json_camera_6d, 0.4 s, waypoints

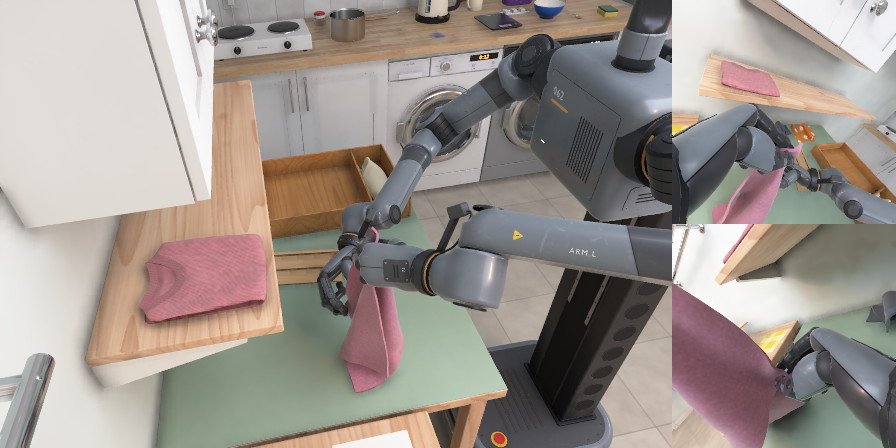R 25 169 964, 34 84 -43, -94 26 -24, 0, tips 17 40 122, 25 58 124, 6 56 123, -13 42 57. L 66 35 796, -5 -17 98, 99 -10 3, 0, tips 17 -38 125, 24 -53 125, 6 -51 125, -14 -43 56. Base. Camera 1699, -5 -77 -64
{"right": {"position": [0.025, 0.169, 0.964], "rotation": [0.089, -0.478, -0.874, -0.937, 0.256, -0.235], "gripper": 0.000, "thumb": [0.017, 0.040, 0.122], "index": [0.025, 0.058, 0.124], "middle": [0.006, 0.056, 0.123], "ring": [-0.013, 0.042, 0.057]}, "left": {"position": [0.066, 0.035, 0.796], "rotation": [-0.096, -0.980, -0.176, 0.994, -0.104, 0.032], "gripper": 0.000, "thumb": [0.017, -0.038, 0.125], "index": [0.024, -0.053, 0.125], "middle": [0.006, -0.051, 0.125], "ring": [-0.014, -0.043, 0.056]}, "base": [0.000, 0.000, 0.000]}

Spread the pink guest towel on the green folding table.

{"right": {"position": [0.020, 0.141, 0.967], "rotation": [0.109, -0.413, -0.904, -0.941, 0.251, -0.228], "gripper": 0.000, "thumb": [0.019, 0.055, 0.116], "index": [0.024, 0.049, 0.121], "middle": [0.006, 0.050, 0.120], "ring": [-0.013, 0.042, 0.057]}, "left": {"position": [0.062, 0.036, 0.793], "rotation": [-0.091, -0.978, -0.187, 0.994, -0.099, 0.036], "gripper": 0.000, "thumb": [0.020, -0.063, 0.115], "index": [0.023, -0.039, 0.120], "middle": [0.006, -0.041, 0.119], "ring": [-0.013, -0.043, 0.056]}, "base": [0.000, 0.000, 0.000]}
